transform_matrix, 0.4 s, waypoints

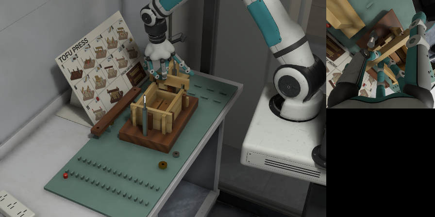R 546 -202 934, -13 -5 -99, 9 99 -6, 7, tips 0 -12 146, 98 -32 141, 6 9 146, -7 10 146, -90 -29 145. Base. Camera 10 1234 1960, 28 -74 -61, -94 -35 0
matrix: -0.988 0.090 -0.129 0.546 0.097 0.994 -0.050 -0.202 0.123 -0.062 -0.990 0.934; gripper: 0.007; thumb: 0.000 -0.012 0.146; index: 0.098 -0.032 0.141; middle: 0.006 0.009 0.146; ring: -0.007 0.010 0.146; little: -0.090 -0.029 0.145
base: 0.000 0.000 0.000

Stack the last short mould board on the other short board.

matrix: -0.988 0.089 -0.129 0.545 0.096 0.994 -0.050 -0.201 0.124 -0.062 -0.990 0.925; gripper: 0.006; thumb: 0.000 0.010 0.130; index: 0.099 -0.032 0.140; middle: -0.002 -0.013 0.131; ring: 0.000 -0.010 0.133
